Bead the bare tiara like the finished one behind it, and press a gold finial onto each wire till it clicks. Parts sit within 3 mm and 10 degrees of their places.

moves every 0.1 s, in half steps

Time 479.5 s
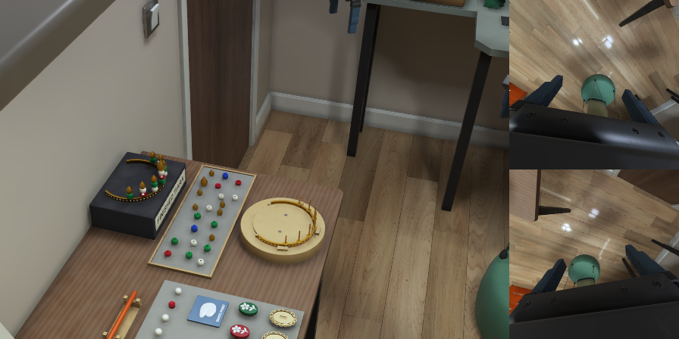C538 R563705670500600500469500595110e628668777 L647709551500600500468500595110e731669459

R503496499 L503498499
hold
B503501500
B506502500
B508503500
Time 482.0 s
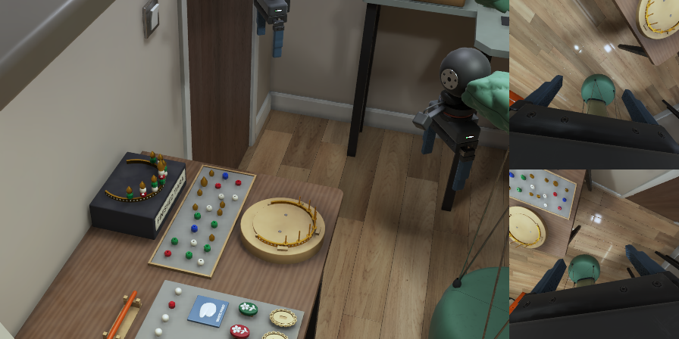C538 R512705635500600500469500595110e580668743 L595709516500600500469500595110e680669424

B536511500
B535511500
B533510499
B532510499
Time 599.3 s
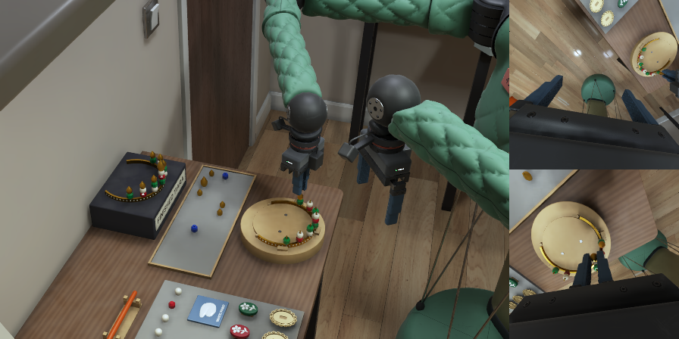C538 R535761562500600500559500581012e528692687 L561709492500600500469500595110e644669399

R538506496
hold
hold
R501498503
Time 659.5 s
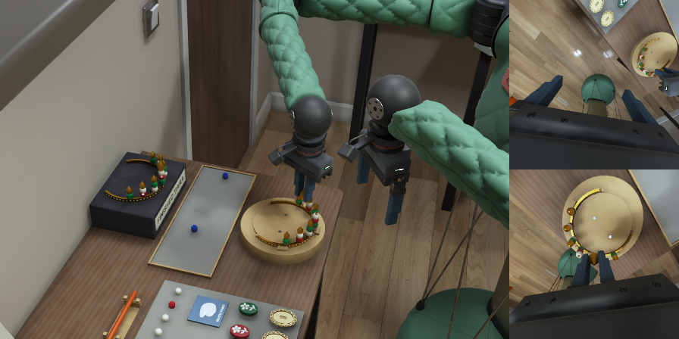C538 R534757552500600500430500571016e524688676 L561709492500600500469500595110e644669399

R561504462500482500500e487506443
R534504481499490497500e493506469
R513500495e498510484
R501498503
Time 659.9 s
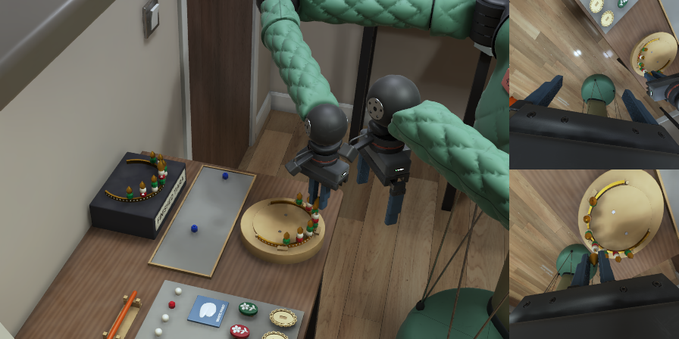C538 R542758546500600500424500565016e523688670 L561709492500600500469500595110e644669399

hold
hold
hold
R499506502
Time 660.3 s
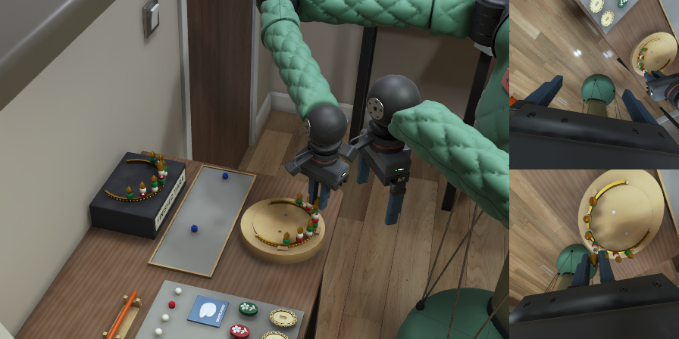C538 R542758546500600500424500565016e523688670 L561709492500600500469500595110e644669399

R498516504
R498522504
R499520502
R501518503
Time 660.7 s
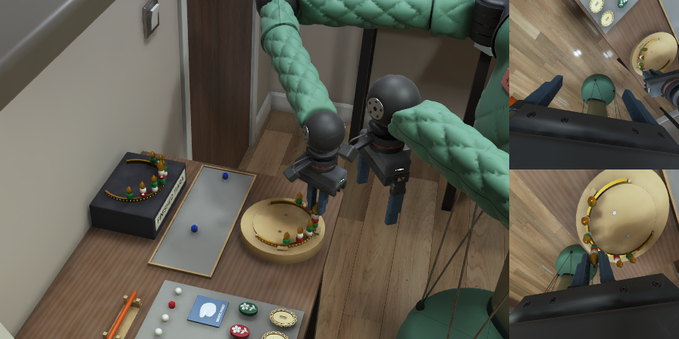C538 R542762546500600500424500565016e523690670 L561709492500600500469500595110e644669399

R504514502
R503514503
R501518503
R501520503
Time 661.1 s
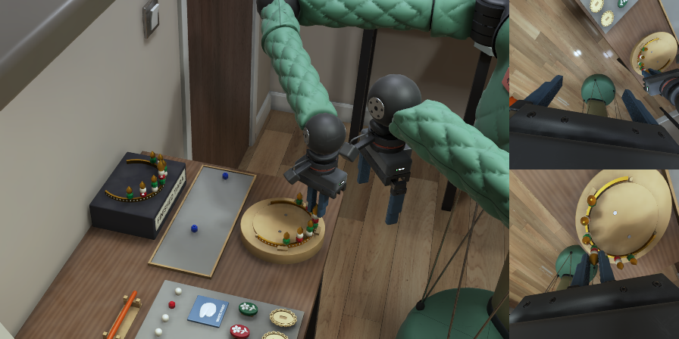C538 R542764546500600500424500565017e523692670 L561708492500600500469500595110e644669399

hold
hold
hold
R501504503
R501498503
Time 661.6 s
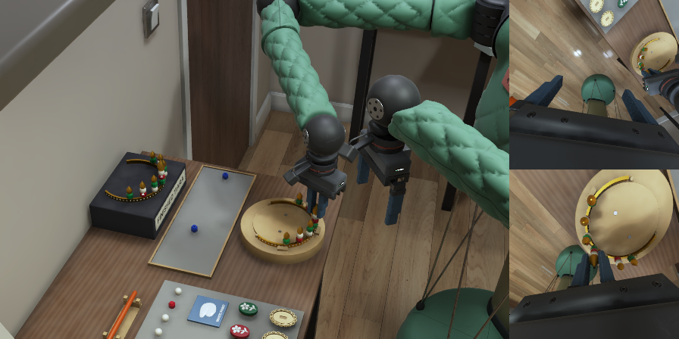C538 R542764546500600500424500565016e523692670 L561709492500600500469500595110e644669399

R502492501
R502488501
R502488501
hold
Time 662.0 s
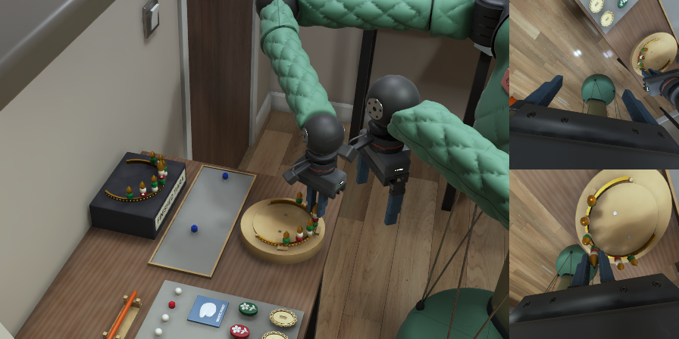C538 R541764546501600500424501565016e523692670 L561709492500600500469500595110e644669399

hold
hold
R501500503
R503504503499500502511
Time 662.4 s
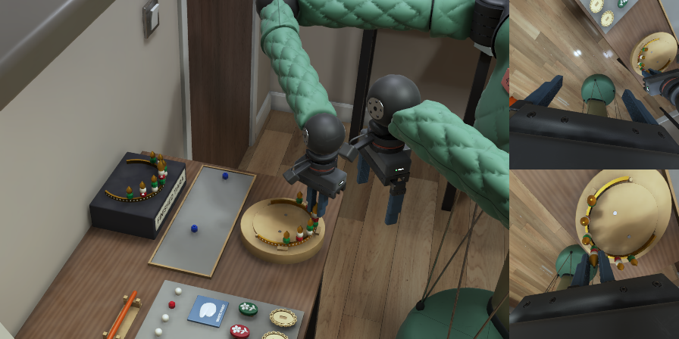C538 R542764546501600500424500565016e523691670 L561709492500600500469500595110e644669399

hold
hold
hold
R501494503
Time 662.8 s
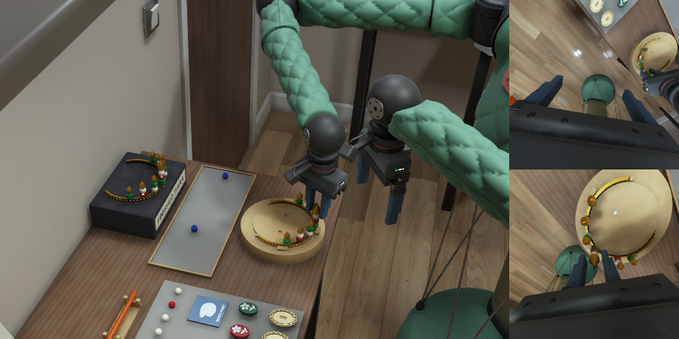C538 R542764546500600500424500565027e523692670 L561709492500600500469500595110e644669399

R501470503
R502442505
R508420516500506500500e501460513
R518408531500516500500e505454526
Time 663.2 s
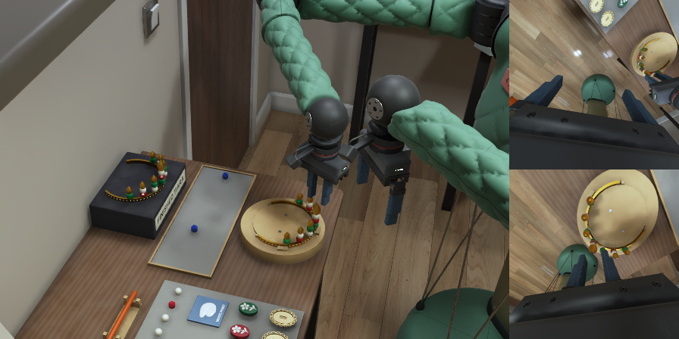C538 R542755547500600500425500566027e523687671 L561709492500600500469500595110e644669399

R526410552500528500500e512456546
R535420568500536500500
R539434574501540498500
R540442577501542498533
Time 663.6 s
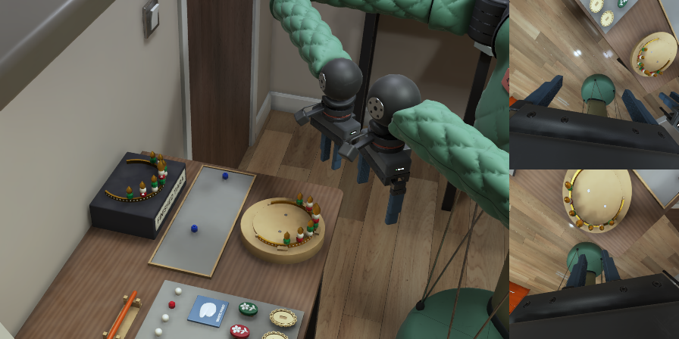C538 R550737561500600500445500584027e526678683 L561709492500600500469500595110e644669399

R539452574501542498500
R537464573500540500500
R534478566500534500500
R529490557500530500500e525494551
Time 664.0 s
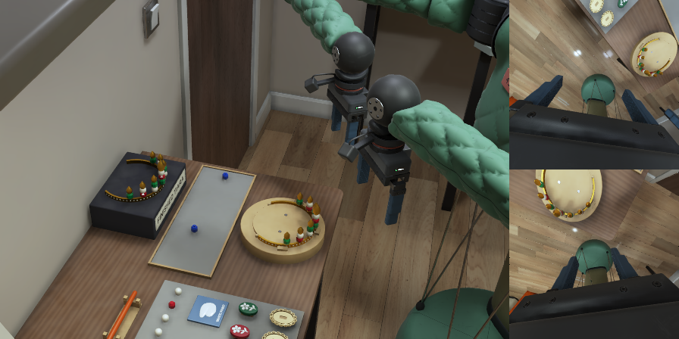C538 R557731575499600499469500595060e532675697 L561709492500600500469500595110e644669399

R519498534501518498500
hold
hold
hold
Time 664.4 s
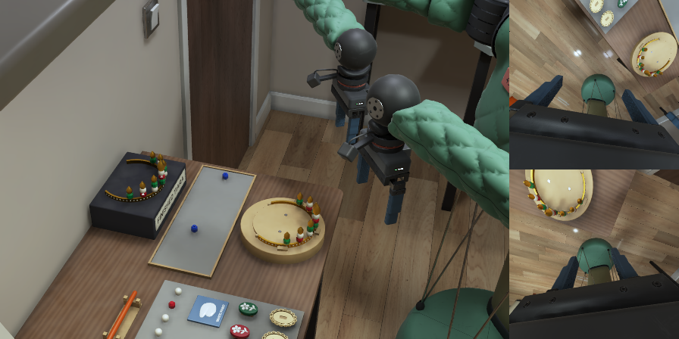C538 R558731578500600500475500597060e534674701 L561709492500600500469500595110e644669399

hold
hold
hold
R503498503
hold
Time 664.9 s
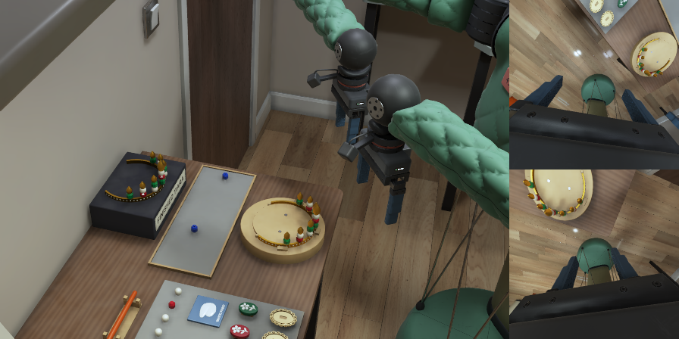C538 R558731578500600500475500597060e534674701 L561709492500600500469500595110e644669399

hold
hold
hold
hold
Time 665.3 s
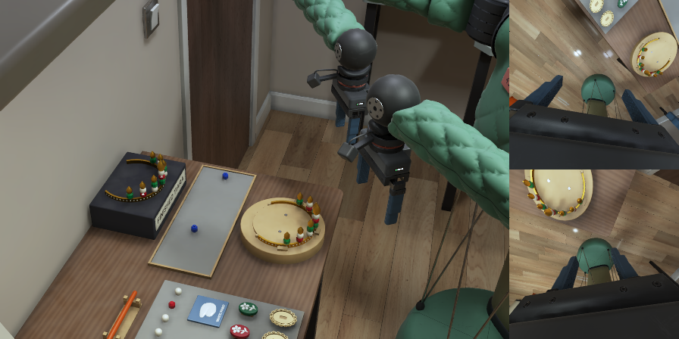C538 R558731578500600500475500597060e534674701 L561709492500600500469500595110e644669399

hold
hold
hold
hold
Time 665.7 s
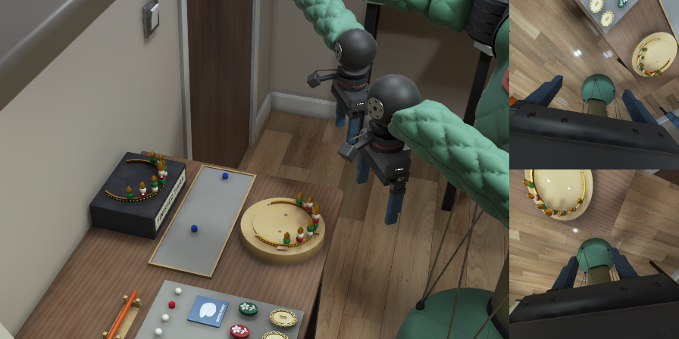C538 R558731578500600500475500597060e534674701 L561709492500600500469500595110e644669399

done
